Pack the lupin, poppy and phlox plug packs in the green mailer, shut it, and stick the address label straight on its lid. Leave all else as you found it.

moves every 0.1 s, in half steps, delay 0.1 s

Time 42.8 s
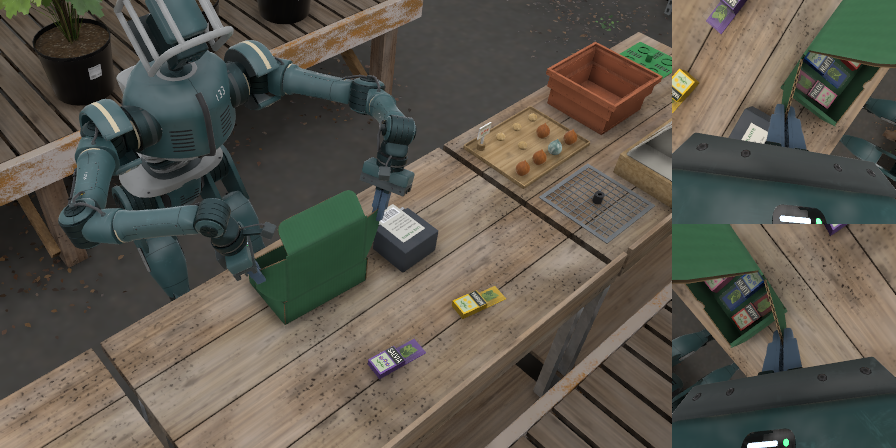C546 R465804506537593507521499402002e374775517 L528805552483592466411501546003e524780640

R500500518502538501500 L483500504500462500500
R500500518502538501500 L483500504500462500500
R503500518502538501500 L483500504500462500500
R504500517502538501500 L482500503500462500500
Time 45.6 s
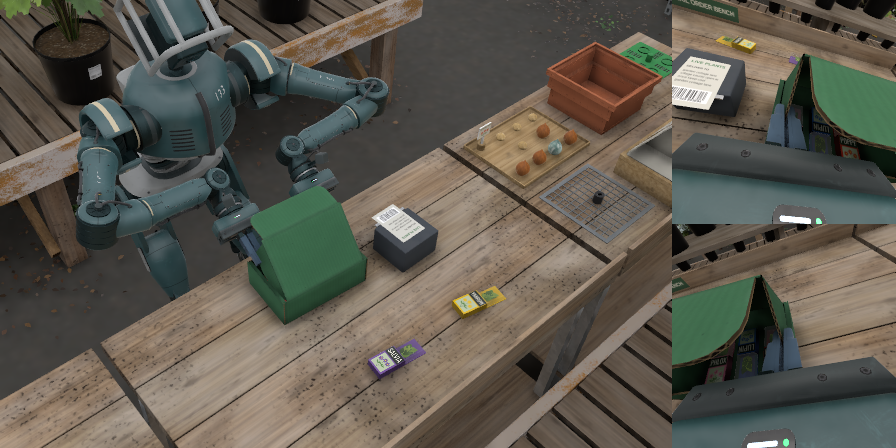C546 R463819530554545429420500440002e380777518 L505820561553545428420498439003e528791654

hold
R497502500503500500524
hold
hold
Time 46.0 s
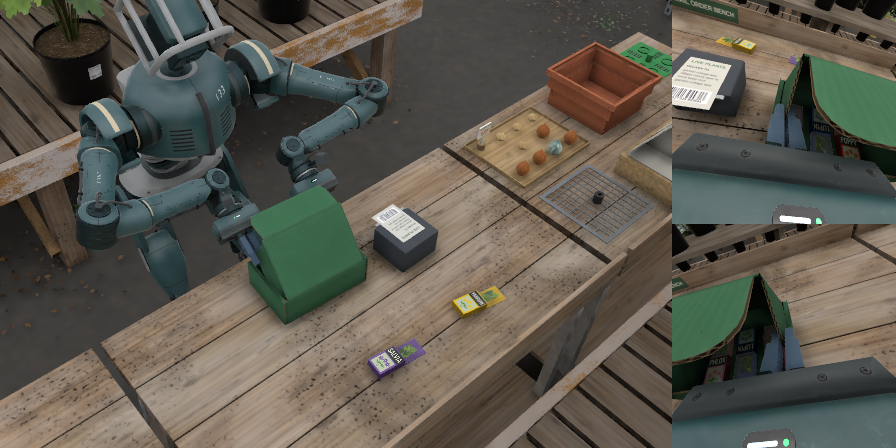C546 R462819530554545429420500440010e380777518 L505820561554545429421498439003e528792654

hold
R501500498
hold
hold
hold
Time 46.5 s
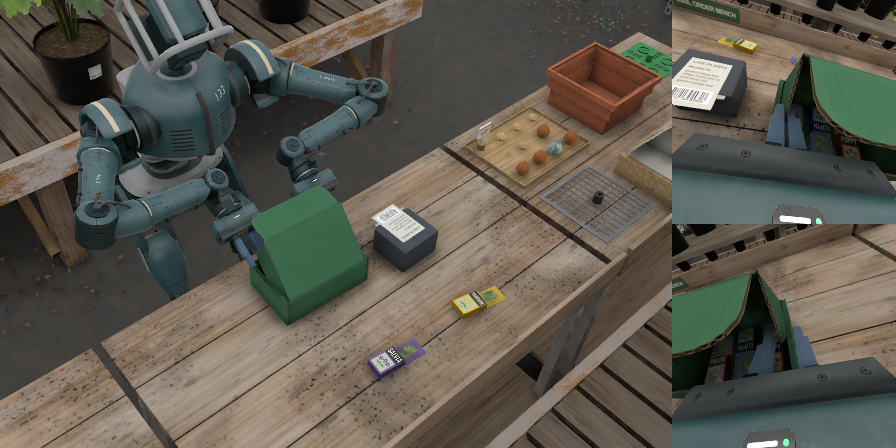C546 R462819530554545429420501440026e380777518 L506820561554545429421499439003e528792654

R493496505
R485490514502500501500
R478482526506500505500
R473478535511500509500
R471480528518500513500
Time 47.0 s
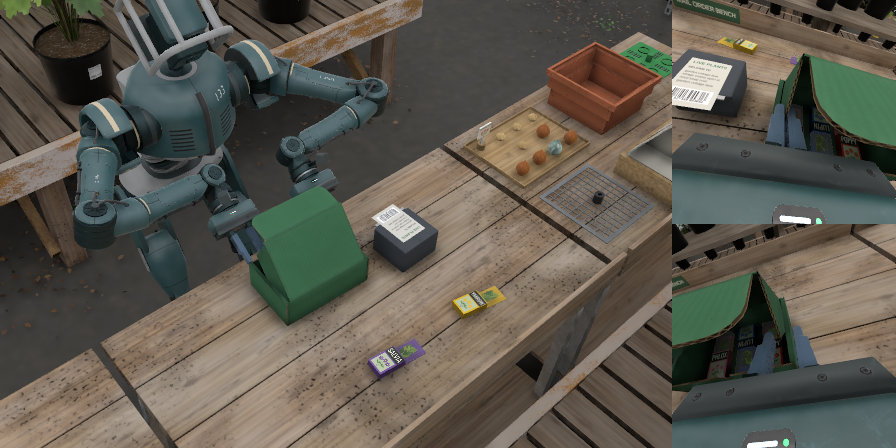C546 R459817533553547430420501440026e379776517 L506820561554545429421499439003e528792654

R467486511526500519500
R460488495529498522500e443474499
R453490481526496522500
R452486482519488521500
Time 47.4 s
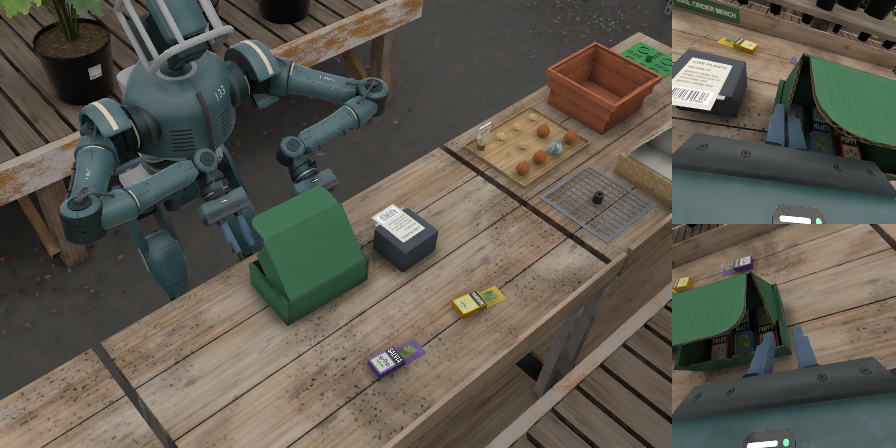C546 R452813536546565439420501440026e372772517 L506820561554545429421499439003e528792654

R460478497511478520500
R471470512506472521500
R482466518503470518500
R492464522503468518525
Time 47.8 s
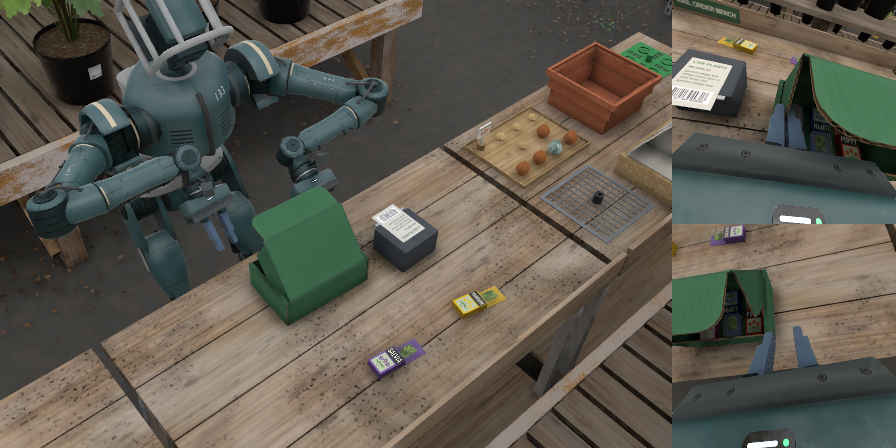C546 R443809535543577452430495429026e358769518 L506820561554545429421499439003e528792654

R502464523500468518500
R512464523500466518534
R521466521501466520500
R528470519503468518500
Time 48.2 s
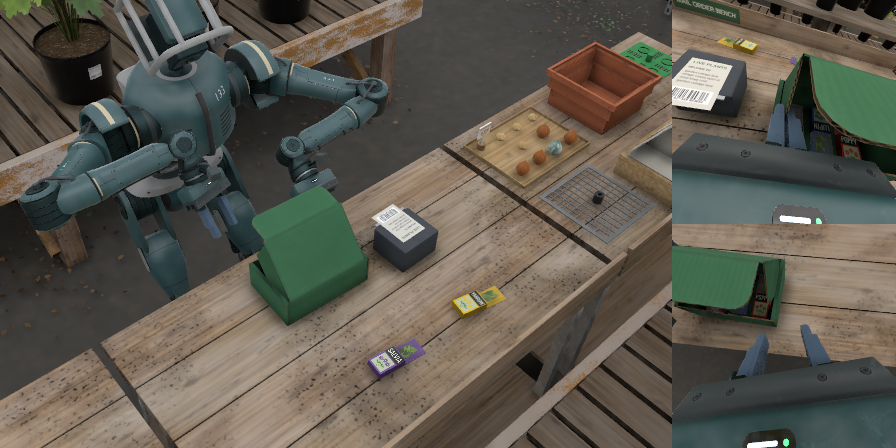C546 R443802539542582462447488416046e357764519 L506820561554545429421499439003e528792654

R533472517501468517500
R534476516501466517500e542478507
R537478516503466518500
R541482514503468518500
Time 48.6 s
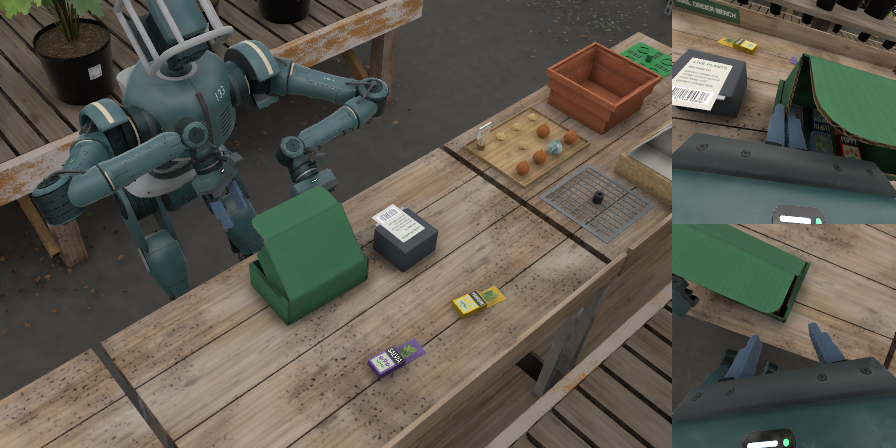C546 R450795543538589474474483405066e365760519 L506820561554545429421499439003e528792654

R542484512501468517500
R542486510500466518500
R542488510500466518500
R542490510501466517500
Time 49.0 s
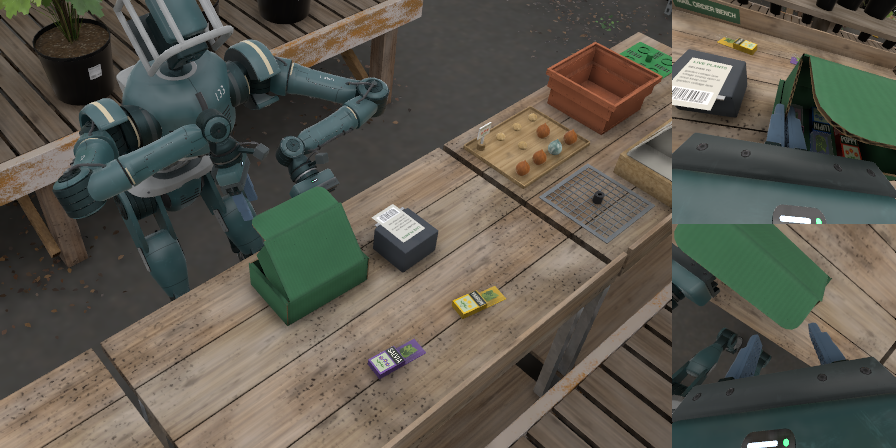C546 R458791546530594484500483401066e376757521 L506820561554545429421499439003e528792654

R543492508501468517500
R543494505501468517500
R543498505501466517500
R544500504501466517500
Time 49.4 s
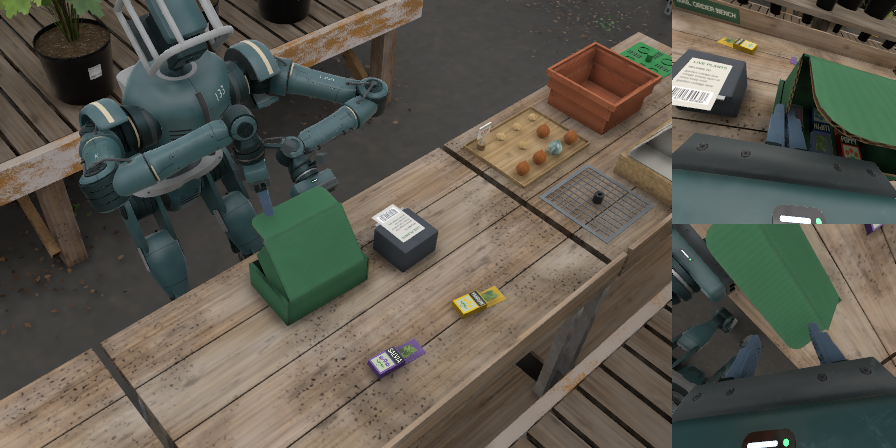C546 R467789548520598491526486404066e389756525 L506820561554545429421499439003e528792654

R544502501501468517500
R544506501501468517500
R541514498501470517500
R535522499500476513500
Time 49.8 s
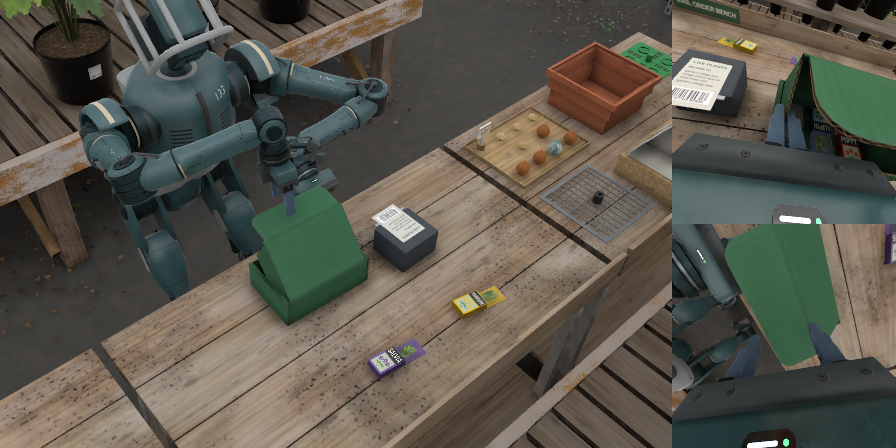C546 R476790548509600496550492414066e402756531 L506820561554545429421499439003e528792654

R524526497499486507500
R514524496500492503500
R505516497
R501508498
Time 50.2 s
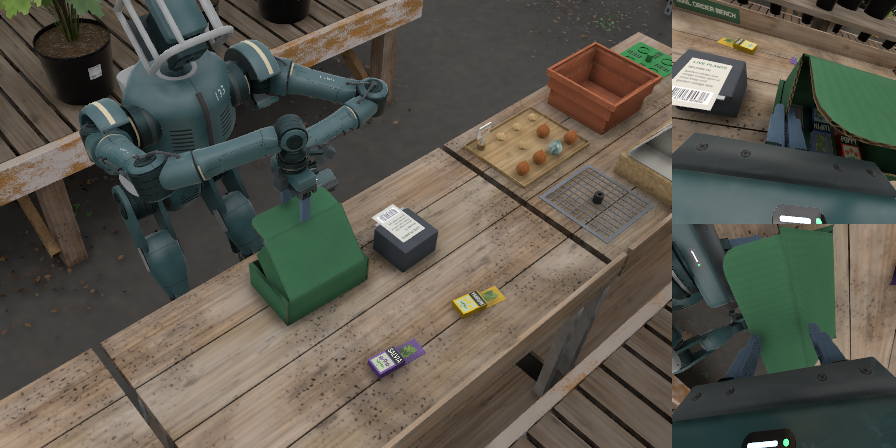C546 R482795548502600497561497421066e409759534 L506820561554545429421499439003e528792654

hold
hold
hold
R502504501 L501500498500500500524
R503506500
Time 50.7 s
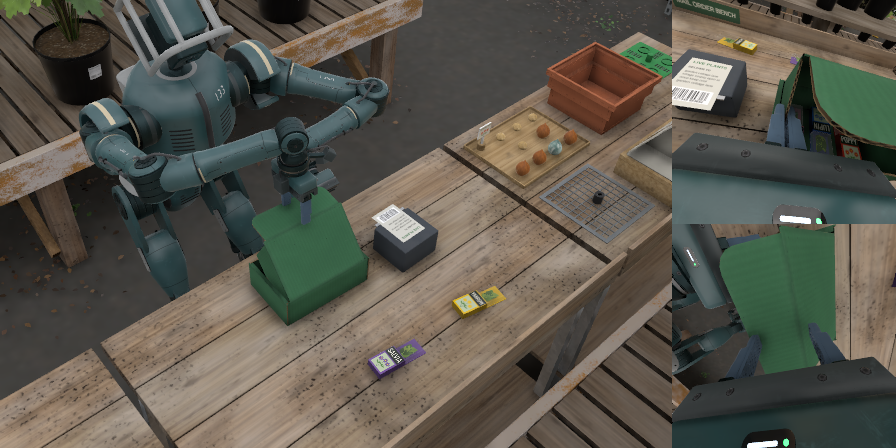C546 R482796548502600497561497421066e409759534 L506820561554545429421499439003e528792654

R504510498 L502500501
R507512498 L500498503
R506510500 L492494512502500501500
L486486522503500503500
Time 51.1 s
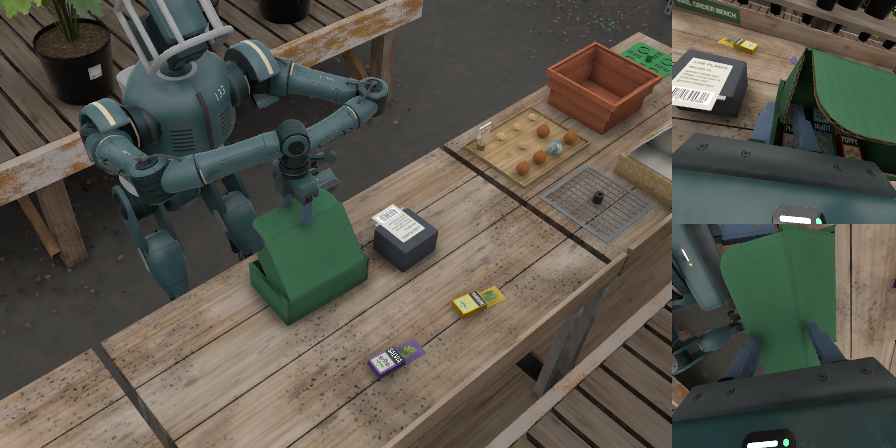C546 R483797548502600498561497421066e410760534 L506820561554545429421499439027e528792654

L478480531508498507500e503478503
L476478537515500510500
L487482536523500517500
L508488536527500521500
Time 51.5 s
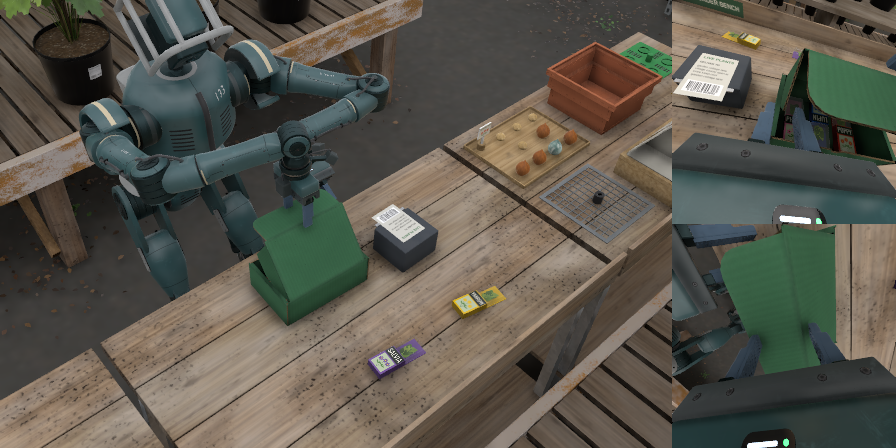C546 R483798548502600498561497421066e410760534 L502816567552552432421499439027e529788655

L537492537529500522500
R500502500 L561494534527502523500
R499504502 L578490517523504525500
R497508503 L585488496518506526540
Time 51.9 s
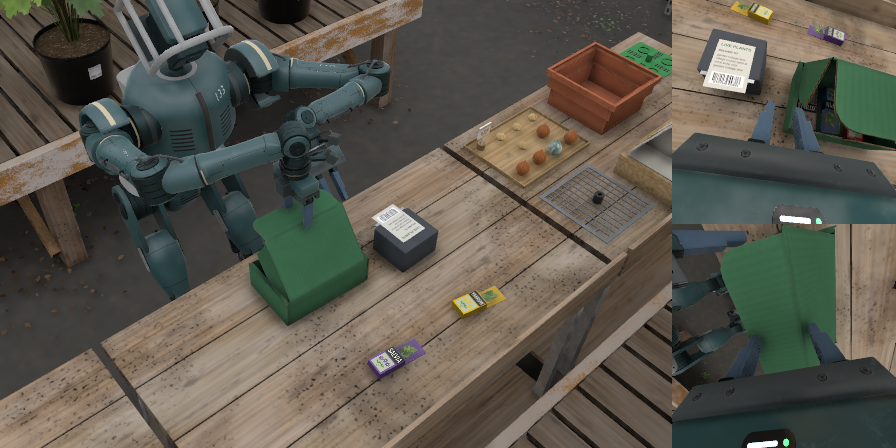C546 R483798548502600497561497421066e410760534 L509814575542571444421499439027e530783666

R495516506 L581494467515506526540
R492522509 L572502443513506527540e499492462
R492522509 L555512421513506527500
R493518508 L537518408513506525500
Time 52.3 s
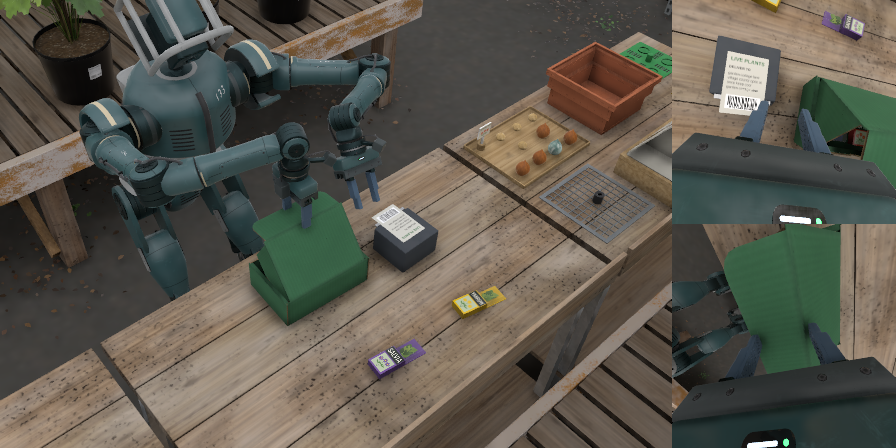C546 R482801549502600497561496421066e409762533 L526813569525584452420490441048e530781667

R496512505 L515526400513506525500
L498534398513506525500
L483540401513506525500
R500502500 L469544405513506525500
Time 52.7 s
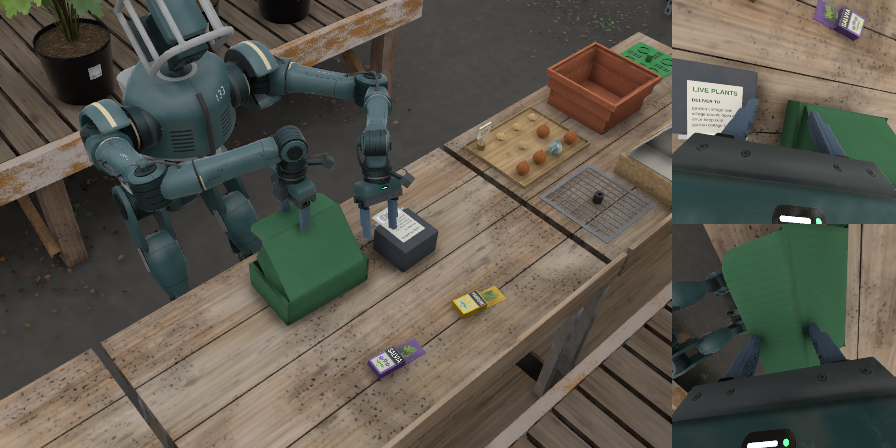C546 R481803550502600497561496421067e408763532 L531817549506591460420480443070e526782644

L451546410513504525500
L436548418512504523500
R500504500 L423550434512506523500
R499506502498500499497 L417550447512506523500
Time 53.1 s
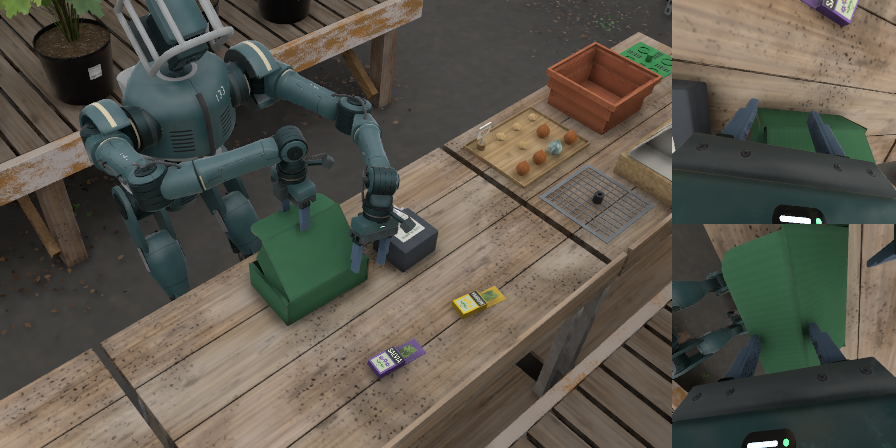C546 R481803550502600497561496421067e408763532 L522826530488594469423471444070e513784620

R499512502493500496500 L425542467510504519500
R500518500488500492496 L441532486508502512500
R505522494484500488500 L466520500505502507500
R509524489482500484497 L485512505
